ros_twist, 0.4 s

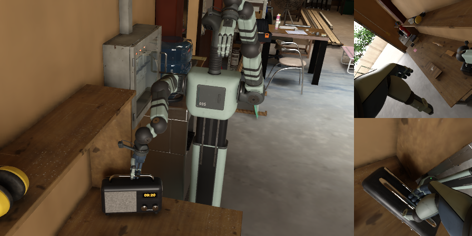R 625 -248 181, 52 -4 -85, -83 -27 -50, 29, tips 13 17 105, 18 59 105, 3 60 105, -10 60 102. L 466 60 712, 0 0 -100, -100 0 0, 81, tips 13 10 103, 18 -89 104, 3 -89 105, -11 -90 102. Camera 1818 171 1078, -88 -18 -44, -22 97 4

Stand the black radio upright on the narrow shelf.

right_twist: {linear: {x: -0.001, y: 0.000, z: -0.005}, angular: {x: 0.00, y: 0.00, z: 0.00}}
right_gripper: {position: 0.016}
right_thumb: {thumb_x: 0.000, thumb_y: 0.013, thumb_z: 0.000}
right_index: {index_x: 0.000, index_y: -0.015, index_z: 0.000}
right_middle: {middle_x: 0.000, middle_y: -0.015, middle_z: 0.000}
right_ring: {ring_x: 0.000, ring_y: -0.016, ring_z: 0.000}
left_twist: {linear: {x: -0.001, y: -0.001, z: 0.000}, angular: {x: 0.00, y: 0.00, z: 0.00}}
left_gripper: {position: 0.081}
left_thumb: {thumb_x: 0.000, thumb_y: 0.000, thumb_z: 0.000}
left_index: {index_x: 0.000, index_y: 0.000, index_z: 0.000}
left_middle: {middle_x: 0.000, middle_y: 0.000, middle_z: 0.000}
left_ring: {ring_x: 0.000, ring_y: 0.000, ring_z: 0.000}
